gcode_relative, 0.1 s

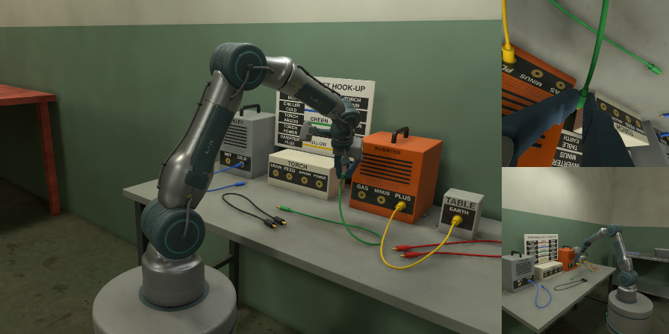R 609 -239 1005, 50 10 -86, -15 99 2, 12. Base. Camera -656 -577 1405, 84 45 -29, 48 -88 2

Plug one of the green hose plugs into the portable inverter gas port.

G91 G1 X5.7 Y-7.4 Z-11.6 A-0.2 B0.0 C-3.8 S0.0
